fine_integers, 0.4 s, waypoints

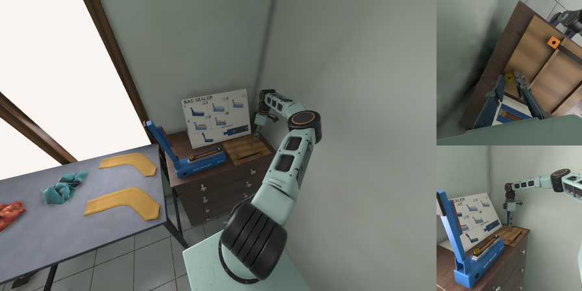R 529 -437 38, 0 0 -100, -65 76 0, 25. Base. Camera -7 101 687, 63 -30 -72, -43 -90 0
52896,-43665,3825,-10932,29421,-63,2547,0,0,0

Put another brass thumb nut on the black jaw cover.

52893,-43665,5709,-10928,29424,-71,1560,-24,21,0
